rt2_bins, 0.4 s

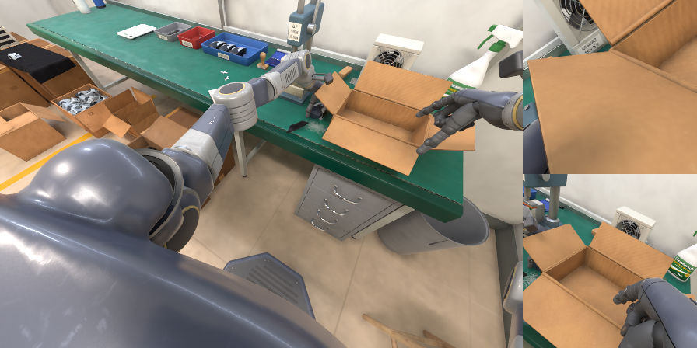R 546 -107 203, 2 33 -94, 98 18 8, 72, tips 15 -12 123, 15 105 124, 7 43 75, -10 40 66, -22 39 60. L 769 183 10, -3 -19 -98, -96 27 -2, 96, tips 15 21 118, 21 -115 119, 5 -113 120, -13 -114 119, -28 -107 100. Camera 92 38 480, 47 30 -83, 54 -84 0

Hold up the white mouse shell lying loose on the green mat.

0 128 128 128 128 128 128 64 128 128 128 128 128 128 128 128 128 128 128 128 128 128 128 127 129 132 129 128 128 26 129 103 134 127 141 132 128 134 130 128 128 128 128 128 128
